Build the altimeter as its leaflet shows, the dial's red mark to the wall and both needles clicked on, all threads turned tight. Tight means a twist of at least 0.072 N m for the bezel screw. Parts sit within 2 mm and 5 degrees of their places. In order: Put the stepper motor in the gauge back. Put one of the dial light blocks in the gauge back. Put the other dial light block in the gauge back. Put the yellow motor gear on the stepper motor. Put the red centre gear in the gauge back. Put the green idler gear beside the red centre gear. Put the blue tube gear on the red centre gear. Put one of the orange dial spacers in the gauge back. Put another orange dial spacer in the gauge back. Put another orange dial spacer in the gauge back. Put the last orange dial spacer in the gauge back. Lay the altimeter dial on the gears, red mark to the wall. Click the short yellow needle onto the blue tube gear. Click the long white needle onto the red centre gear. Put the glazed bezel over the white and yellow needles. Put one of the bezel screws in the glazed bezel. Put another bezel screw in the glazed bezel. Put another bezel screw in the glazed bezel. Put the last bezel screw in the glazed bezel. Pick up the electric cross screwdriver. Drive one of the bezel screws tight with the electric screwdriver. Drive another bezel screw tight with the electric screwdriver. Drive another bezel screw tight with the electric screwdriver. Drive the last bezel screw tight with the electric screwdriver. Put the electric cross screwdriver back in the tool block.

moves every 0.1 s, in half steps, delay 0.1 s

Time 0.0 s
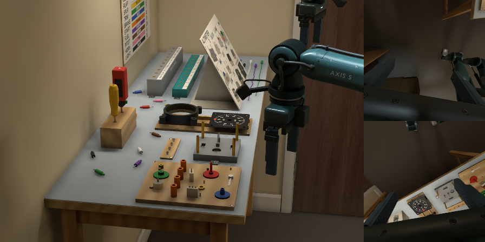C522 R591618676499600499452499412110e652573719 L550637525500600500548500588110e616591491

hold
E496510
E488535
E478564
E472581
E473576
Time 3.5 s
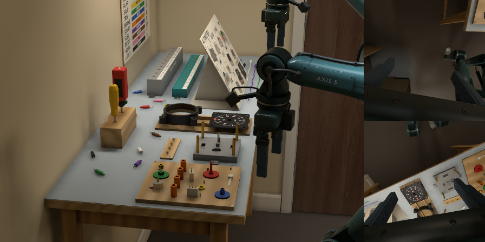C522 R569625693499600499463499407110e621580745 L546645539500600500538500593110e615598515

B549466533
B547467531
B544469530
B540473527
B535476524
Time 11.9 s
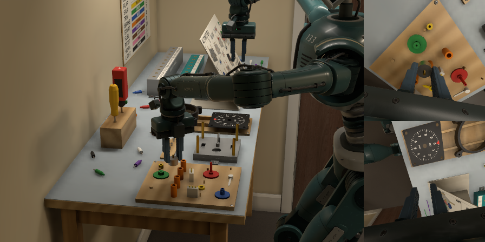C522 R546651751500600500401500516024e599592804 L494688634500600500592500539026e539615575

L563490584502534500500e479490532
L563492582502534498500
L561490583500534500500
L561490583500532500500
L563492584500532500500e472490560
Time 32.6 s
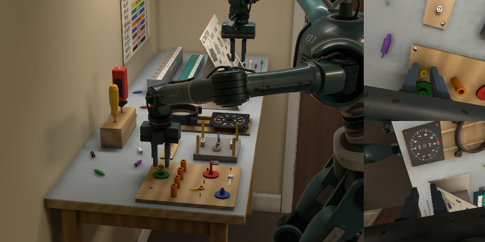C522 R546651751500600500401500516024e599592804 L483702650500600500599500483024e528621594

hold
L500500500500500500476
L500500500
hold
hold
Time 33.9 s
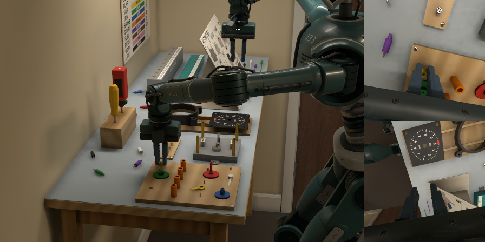C522 R546651751500600500401500516024e599592804 L483699650500600500599500483011e528621594

L563446538498508500500
L573454544498508500500e502468502
L577460547500510500500e500468510
L582468549500510498500
L584480550500510498500
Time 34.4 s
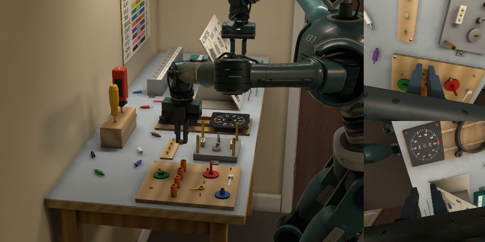C522 R546651751500600500401500516024e599592804 L500686660499600500597501476011e529612593

L584492550500510498500
L584510550500510500500
L575526546500508500500
L548544528e489512528
L520552511502502498500
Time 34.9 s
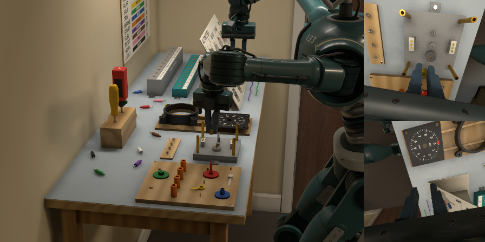C522 R546651751500600500401500516024e599592804 L521685673499600499595501468011e526611601

L505534503
L500512500
L498500500
hold
hold
L500504498
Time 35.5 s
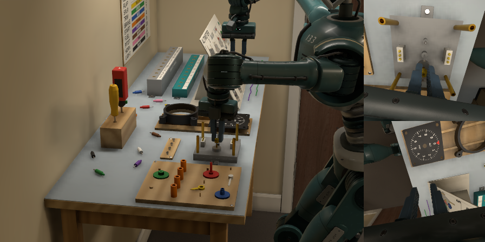C522 R546651751500600500401500516024e599592804 L526693675500600500594500467011e525614604

L500510498500502502500
hold
hold
hold
L498506500
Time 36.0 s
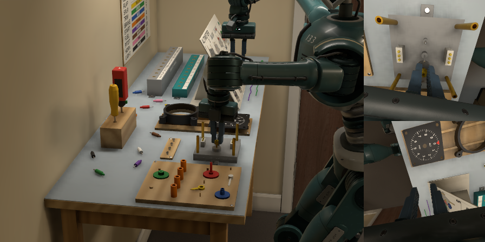C522 R546651751500600500401500516024e599592804 L526694675499600500594501466011e525615604

L498512500500500498500
L500514500
L500518500
L500510500
hold
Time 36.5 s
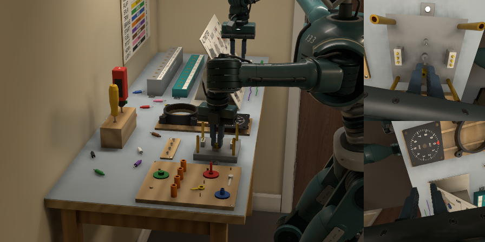C522 R546651751500600500401500516024e599592804 L525697675500600500594500466011e525617604

hold
hold
L500502500500500500510
L500502500500500500508
hold
hold
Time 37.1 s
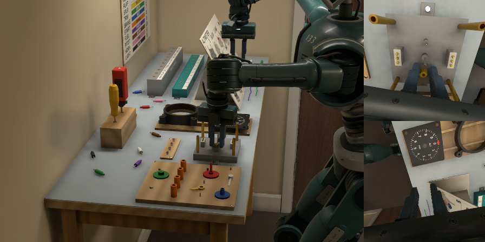C522 R546651751500600500401500516024e599592804 L525697675500600500594500466021e525617604

L500494500
L500484500
L499464496
L500440490
L495442468500496500500
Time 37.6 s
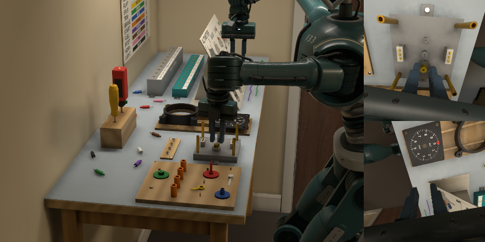C522 R546651751500600500401500516024e599592804 L525694675500600500594500466019e525615603

L489470437500490498500e525478435
L485492415500488498500
L484502407500488500500
L484506405498486500500
L484506407498488500500
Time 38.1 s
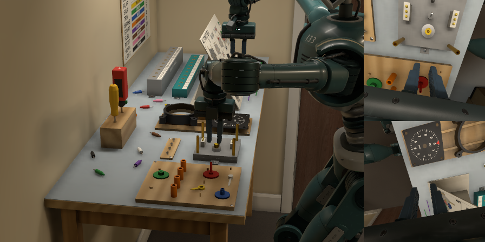C522 R546651751500600500401500516024e599592804 L522686655500600500597500475019e533611585

L487512415500488500500e549508433
L490522431500490500500
L492522457
L497512480498498498500
L499502496
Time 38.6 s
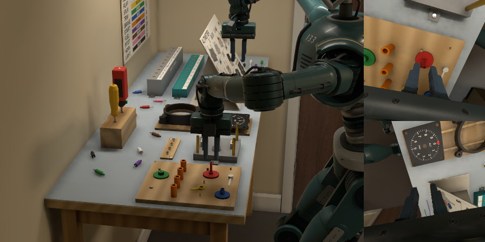C522 R546651751500600500401500516024e599592804 L519690637500600500599500483019e544614569

hold
hold
L500516500500500502500
L500530502
L500534502
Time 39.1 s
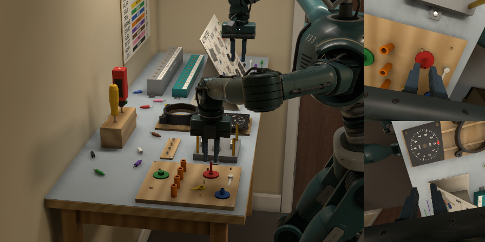C522 R546651751500600500401500516024e599592804 L519692637500600500599500483019e544615569

L500530500
L500518500
L500506500
hold
L500500500500500502481
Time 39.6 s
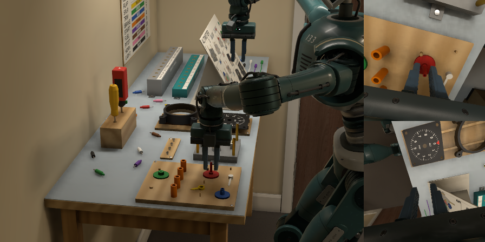C522 R546651751500600500401500516024e599592804 L519698637500600500599500483019e543617570

hold
hold
hold
hold
hold
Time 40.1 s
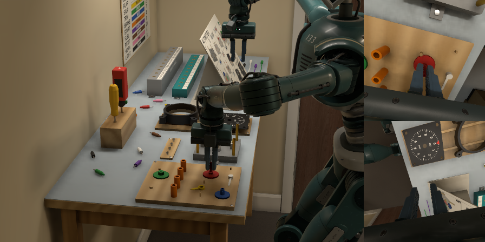C522 R546651751500600500401500516024e599592804 L519698637499600500599501483007e543617570

hold
hold
L500488500
L501476504
L504462522
L508454545e477476530
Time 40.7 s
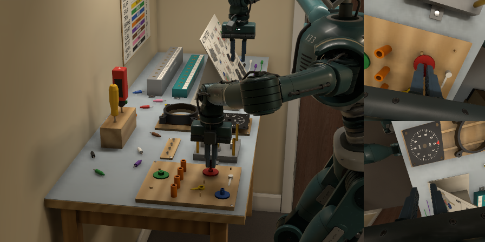C522 R546651751500600500401500516024e599592804 L519695637499600500599501484006e544616570

L512460571500498498500e461472554
L513474587e453478567
L514480593500498500500e453484577
L516478593500496502500e457486581
L516478593e463486581
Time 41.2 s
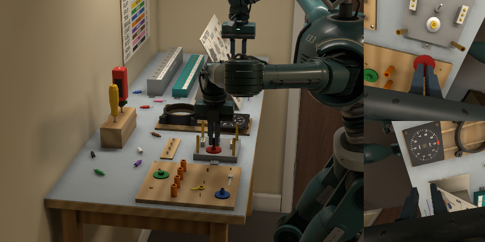C522 R546651751500600500401500516024e599592804 L522686654500600500599500484006e533610585

L514482591502498500500e470488584
L512494581
L511506565500498500500
L508508537
L502502512
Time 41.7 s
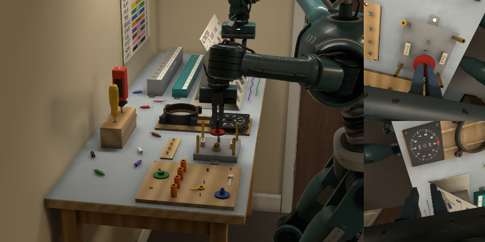C522 R546651751500600500401500516024e599592804 L526683679499600499599501487006e526609607

hold
hold
hold
hold
L498504500
L498506500
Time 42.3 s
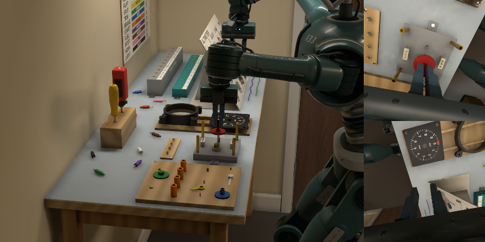C522 R546651751500600500401500516024e599592804 L526683681499600500599501487006e525609608

L500506502
hold
L500500500
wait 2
L500506498
L500512498502498500500
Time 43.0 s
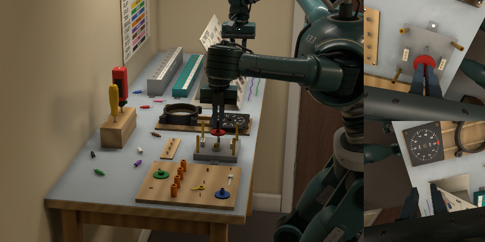C522 R546651751500600500401500516024e599592804 L526684681499600500599501487006e525609608

L500510500
hold
hold
hold
L500516500
L500530500
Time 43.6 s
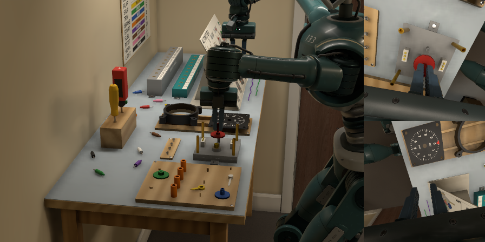C522 R546651751500600500401500516024e599592804 L526686681499600500599501488006e525611608

L498530500
L500522500
L500512500
hold
hold
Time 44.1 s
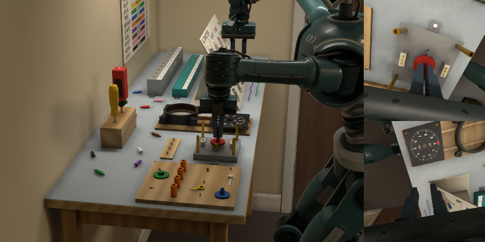C522 R546651751500600500401500516024e599592804 L526692681499600500599501488006e524614609

L500500500500500500510
L500500500500500500508
hold
hold
L500496500
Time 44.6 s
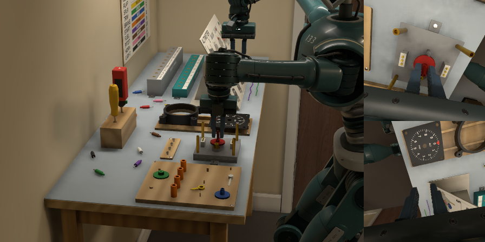C522 R546651751500600500401500516024e599592804 L526692681499600500599501488014e524614609

L500478500
L495460495500500500514
L477456476500502500500e510472474
L457464453
L440482435500502500500
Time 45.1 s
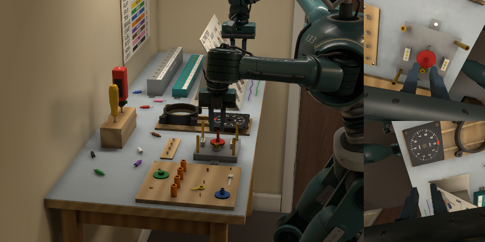C522 R546651751500600500401500516024e599592804 L525686680499600500599501488022e525610606

L430500427
L428508423500502500500
L428512423500502500500e520512450
L428516423500502500500e517510460
L428520425500502500500e516512465
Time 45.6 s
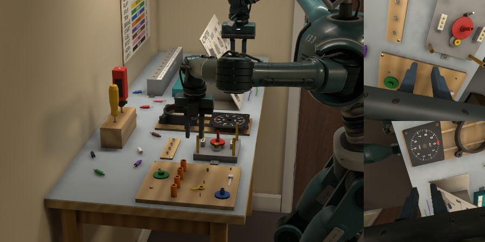C522 R546651751500600500401500516024e599592804 L506684659499600501599501486028e531612590

L428522425500502500500e512518474
L430524427e509518480
L442532437498502500500e503520491
L455534453e500520498
L475524474e500508500
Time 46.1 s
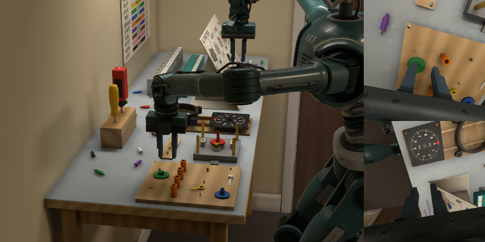C522 R546651751500600500401500516024e599592804 L487691639500600501599500484028e534616583

Le500502500
hold
L500500500500500500500
hold
L500500500
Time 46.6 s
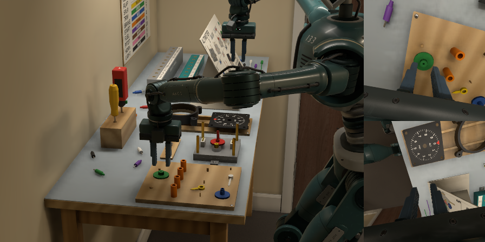C522 R546651751500600500401500516024e599592804 L484694636500600500599500484028e533618583

L500504500
L498526502
L498548502
L498538502
hold
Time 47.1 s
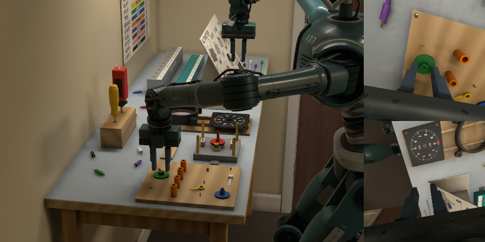C522 R546651751500600500401500516024e599592803 L483699636500600500599500483028e533621584

L500500500
L500500500500500500479
L500500498
hold
hold
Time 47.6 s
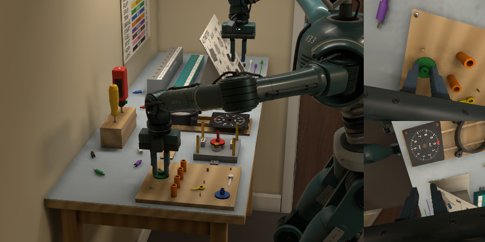C522 R546651751500600500401500516024e599592803 L483701636500600500599500483018e532622585

hold
hold
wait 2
L500488500
L503472506
L521454525
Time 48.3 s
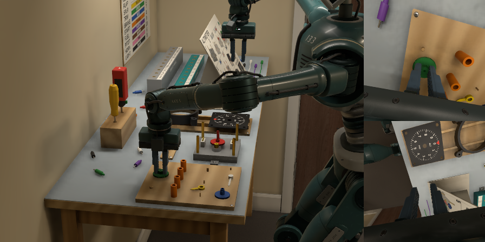C522 R546651751500600500401500516024e599592803 L483699636500600500599500484014e533621584

L541444548500502500500e499468504
L556448565e495462515
L564460574
L566468578
L566470578500502500500
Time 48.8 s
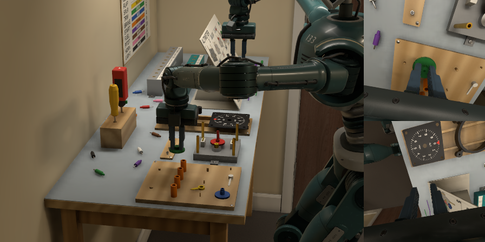C522 R546651751501600500401501516024e599592804 L495687650500600500599500483014e532614586

L569478579
L569484579500502500500e481484554
L569492581e480486562
L569498581500502498500e481490566
L569502581
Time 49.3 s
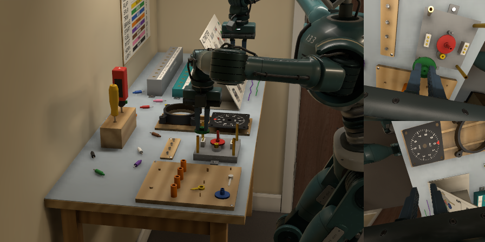C522 R546651751500600500401500516024e599592804 L514682671499600500598501481014e527609599

L564508576500502500500
L546528553
L521546527
L505534507
hold
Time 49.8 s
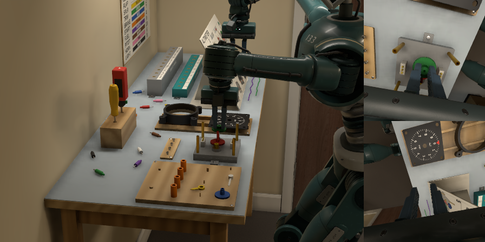C522 R546651751500600500401500516024e599592804 L528689688500600499598500480014e524612616

L500500500
hold
hold
L500504498502500500500
L499506496
hold
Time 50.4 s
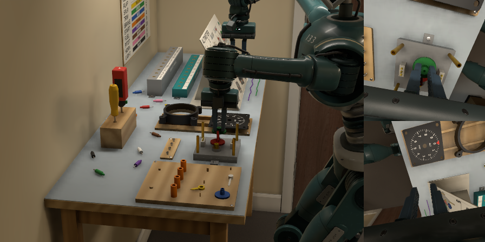C522 R546651751500600500401500516024e599592804 L528690688500600500598500480014e523613616

hold
hold
L500508500500498500500
L500514500
L500510500
hold
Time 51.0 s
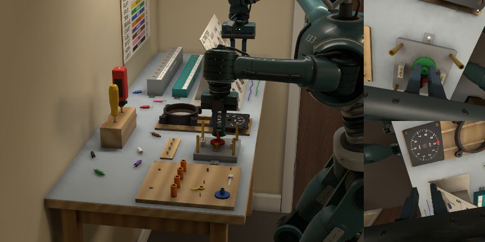C522 R546651751500600500401500516024e599592804 L527691687500600500598500481014e523614615

L500500500
hold
L500502500
L500510500
L500518500
L500514500
hold
